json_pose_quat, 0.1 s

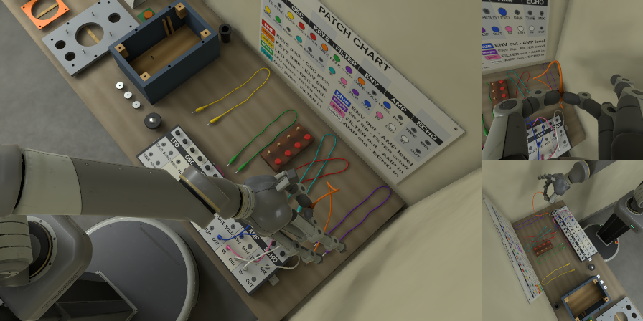R 523 -406 362, 55 -52 -66, -54 -82 20, 3, tips 0 -16 159, 30 96 176, 0 10 160, -30 94 176. Base. Camera 311 -425 1184, 23 22 -95, 66 -75 -2
{"arm": {"position": [0.523, -0.406, 0.362], "rotation": [0.204, 0.883, -0.221, 0.361], "gripper": 0.003, "thumb": [0.000, -0.016, 0.159], "index": [0.030, 0.096, 0.176], "middle": [0.000, 0.010, 0.160], "ring": [-0.030, 0.094, 0.176]}, "base": [0.000, 0.000, 0.000]}

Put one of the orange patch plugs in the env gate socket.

{"arm": {"position": [0.519, -0.403, 0.414], "rotation": [0.235, 0.823, -0.285, 0.432], "gripper": 0.000, "thumb": [0.000, 0.002, 0.147], "index": [0.030, 0.095, 0.176], "middle": [0.000, -0.014, 0.144], "ring": [-0.030, 0.096, 0.176]}}
